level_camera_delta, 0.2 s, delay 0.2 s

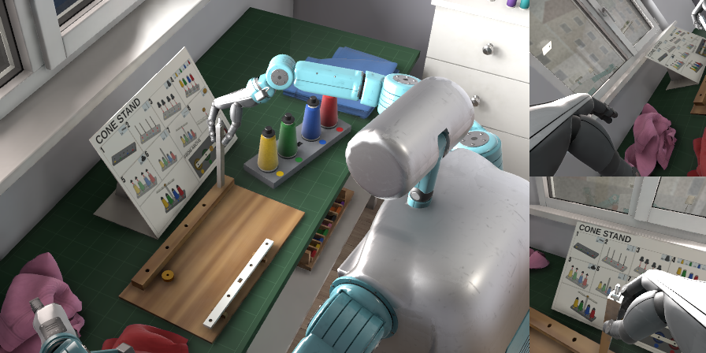R -104 1115 1313, -24 86 -44, -88 -1 48, 10, tips 16 33 125, 24 58 126, 7 58 126. L -348 1037 690, -19 93 31, 53 36 -77, 96, tips 15 12 123, 21 -106 124, 4 -106 125. Base. Camera 2034, 0 69 73, 100 0 0

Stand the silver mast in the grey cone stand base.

R500497500500500500490t502522491i498489496m499489495 L500500500
